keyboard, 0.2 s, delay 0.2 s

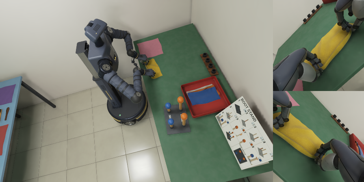R -166 1468 1048, 7 100 1, 92 -7 39, 0, tips 17 48 121, 23 61 125, 6 63 124, -10 43 56, -22 42 51. L -219 1475 1215, 6 100 0, -100 6 -1, 0, tips 16 -42 122, 23 -57 125, 6 -56 123, -10 -41 57, -22 -41 51. Base. Camera 1489, -18 84 51, 98 21 0

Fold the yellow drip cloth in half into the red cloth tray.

R> r4 s1 L> d2 r6 middle 0 1 1 ring 0 -1 0
